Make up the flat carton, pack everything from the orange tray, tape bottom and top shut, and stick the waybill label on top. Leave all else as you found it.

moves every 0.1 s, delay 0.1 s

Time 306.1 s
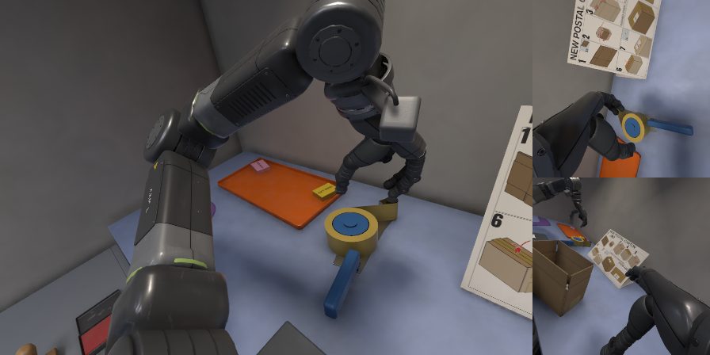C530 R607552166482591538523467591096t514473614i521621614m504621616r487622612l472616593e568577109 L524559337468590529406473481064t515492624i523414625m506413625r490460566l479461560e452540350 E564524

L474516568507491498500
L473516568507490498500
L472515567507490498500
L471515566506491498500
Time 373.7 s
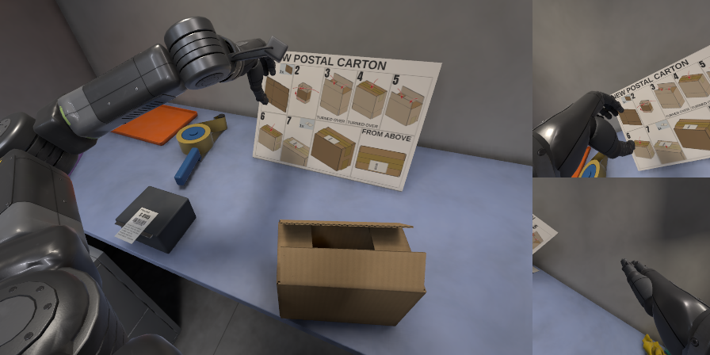C545 R638549283521582553531443576030t555604574i526644596m504653602r483642601l460624584e624558168 L495564382523589539492541409055t515487624i521417625m504419625r487418622l473415609e408557326 E537539

L459526512487463498500t500490499i500506500m500501500r500502500l500503500
L458525512487463498500t500499500i500503500m500503500e510502507
L459525512487463498500t500490499i500506500m500505500e510501507
L459525512488463497500t500504500i500499500m500501500
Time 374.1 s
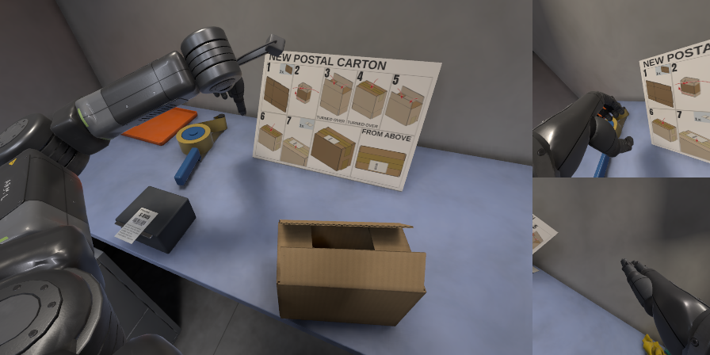C545 R638549283521582553531443576030t555604574i526644596m504653602r483642601l460624584e624558168 L478575386508595530540525412046t515482624i521421625m504420625r487420622l473418609e411558328 E537539

L459526513488463497500
L459526513487464498500
L459526513487465498500e508494505
L459525513488466498500e506484504
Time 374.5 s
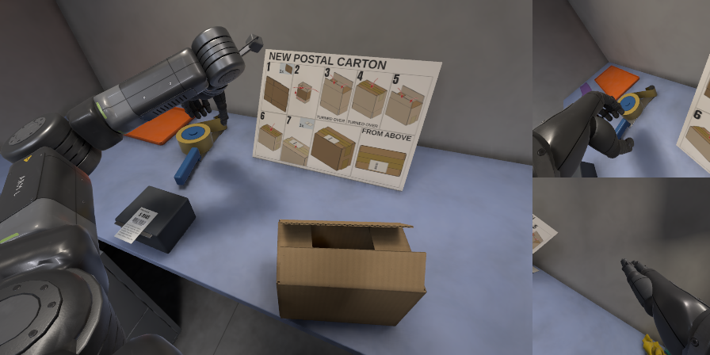C545 R638549283522582553531443576030t555604574i526644596m504653602r483642601l460624584e623558168 L461586391500599515579509440049t515485624i521420625m504421625r487420622l473418609e415558330 E537539

L460523512491469498500e506487504
L462523511492474498500e506496504
L467522511495483499500e502502501
L471519511497492500500e499505499
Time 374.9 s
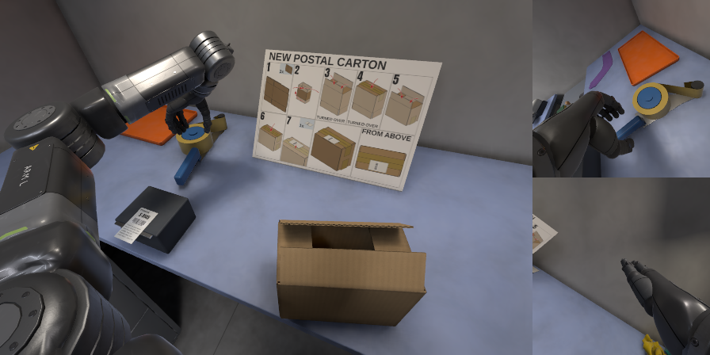C545 R638549283521582553531443576030t555604574i526644596m504653602r483642601l460624584e623558168 L444597397500600501597500477050t515485624i521420625m504421625r487420622l473418609e417555331 E537539

L481513507499497500500
hold
hold
hold
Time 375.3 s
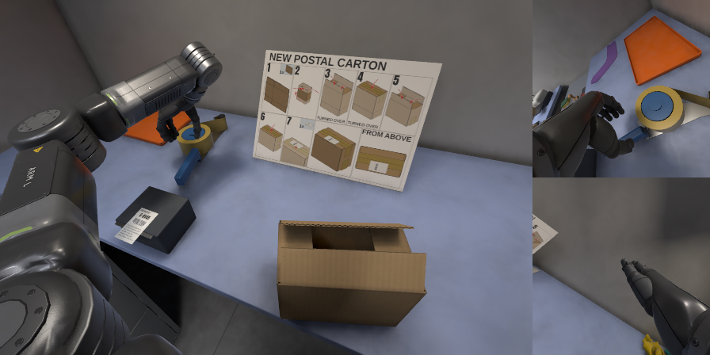C545 R638549283522582553531443576030t555604574i526644596m504653602r483642601l460624584e624558168 L440601399500600500598500480050t515485624i521420625m504421625r487420622l473418609e417557331 E537539

hold
L501516497
L502532496
L502538496
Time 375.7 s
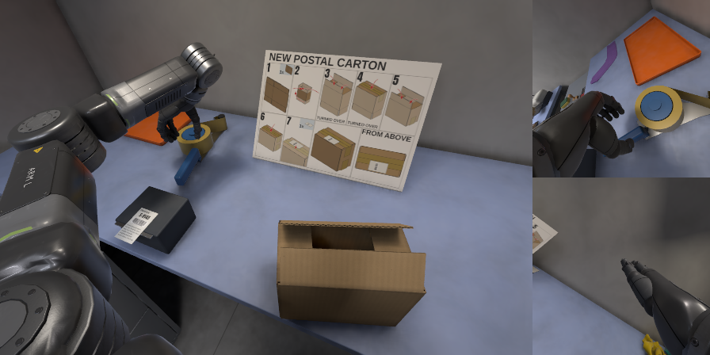C545 R638549283521582553531443576030t555604574i526644596m504653602r483642601l460624584e624558168 L440605399500600500598500480050t515485624i521420625m504421625r487420622l473418609e416559331 E537539

L502533497
L501527498501500500500
L500521499
L500512499
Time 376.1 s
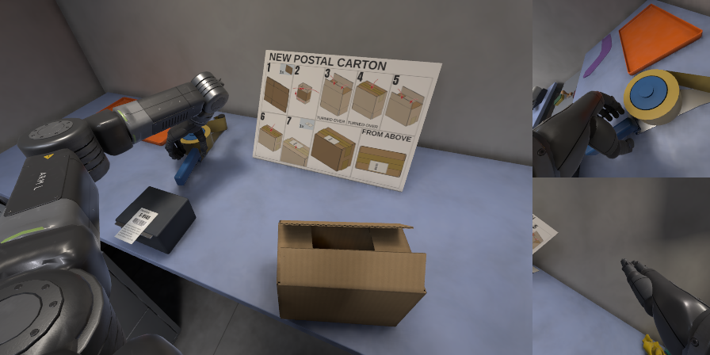C545 R638549283521582553531443576030t555604574i526644596m504653602r483642601l460624584e624558168 L440618398500600500598500480050t515485624i521420625m504421625r487420622l473418609e416563331 E537539

hold
hold
Lt500497500i500503500m500503500r500503500l500503500
Lt500495500i500505500m500505500r500505500l500505500
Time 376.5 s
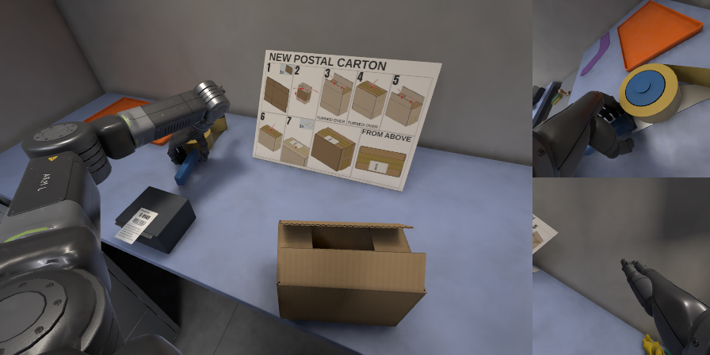C545 R638549283522582553531443576030t555604574i526644596m504653602r483642601l460624584e624558168 L440621398500600500598500480050t515485624i521420625m504421625r487420622l473418609e417563331 E537539

Lm500505500r500505500l500505500
Lt500496500i500505500m500505500r500505500l500505500
Lt500497500i500505500m500505500r500505500l500505500
Lt500497500i500505500m500505500r500505500l500505500
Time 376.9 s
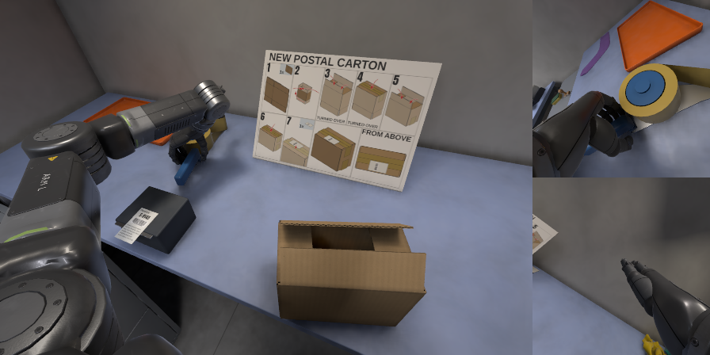C545 R638549283522582553531443576030t555604574i526644596m504653602r483642601l460624584e624558168 L440621398500600500598500480038t515480624i521427625m504427625r487427622l473425609e417563331 E537539

Lt500497500i500505500m500505500r500505500l500505500
Lt500497500i500505500m500505500r500505500l500505500
Lt500496500i500505500m500505500r500505500l500505500
Li500505500m500505500r500505500l500505500
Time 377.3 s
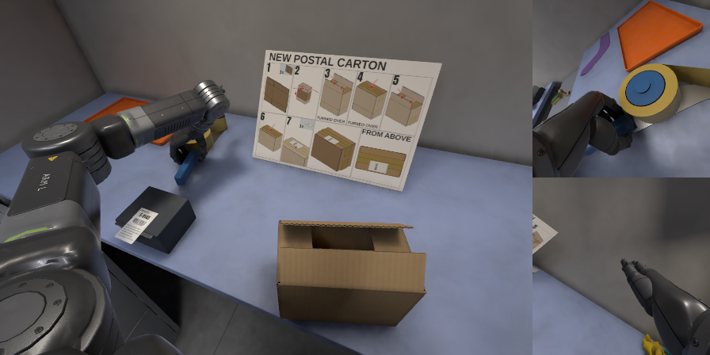C545 R638549283522582553531443576030t555604574i526644596m504653602r483642601l460624584e624558168 L440621398500600500598500480026t516476624i521434625m504435625r487434622l472432609e417563331 E537539

Lt499496500i500505500m500505500r500505500l500505500
Lt499496500i500505500m500502500r500505500l500505500
Lt500496500i500506500m500499500r500505500l500505500
Li500503499m500502499l500505500
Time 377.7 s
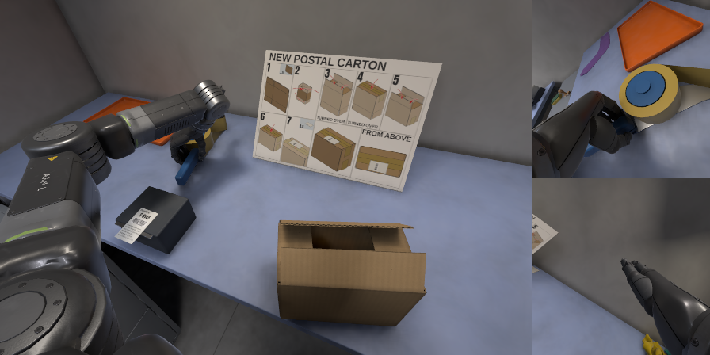C545 R638549283522582553531443576030t555604574i526644596m504653602r482643601l460624584e624558168 L440621398500600500598500480020t515473624i521438626m504438626r487439622l472438609e417563331 E537539

Lt501488497i500506498m500504499
Lt502479493i500510496m500506498r500504499
Lt502477492i500511496m500505498
Lt502476492i499512496m500507498r501504498l501502500
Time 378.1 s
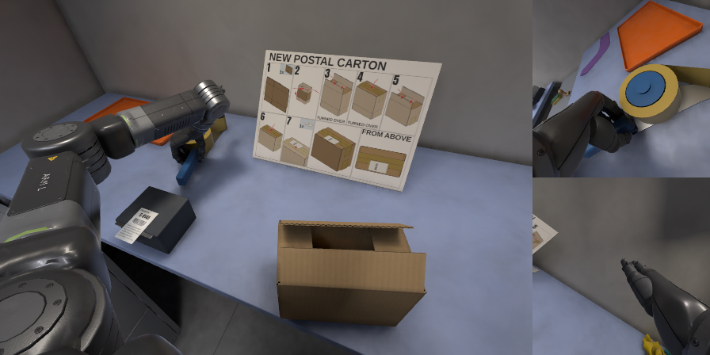C545 R638549283522582553531443576030t555604574i526644596m504653602r482643601l460624584e624558168 L441621398500600500598500480017t515472624i521440625m504440625r487441622l472441609e417563331 E537539

Lr501504498
hold
Lr500503499l500502499
hold
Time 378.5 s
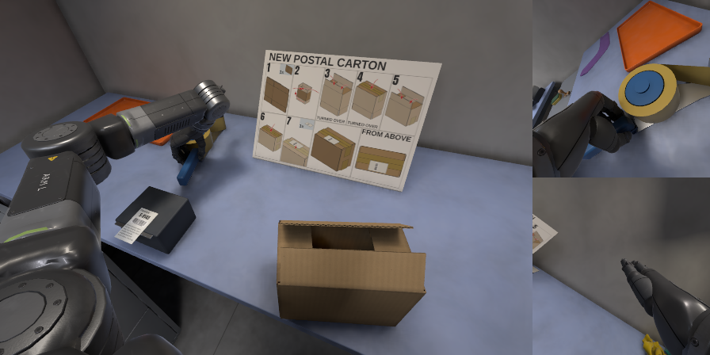C545 R638549283522582553531443576030t555604574i526644596m504653602r482643601l460624584e624558168 L440621398500600500598500480016t516472624i520440625m504440625r488441622l472442610e417563331 E537539

L500493500
L500484502
L501475505
L501471506
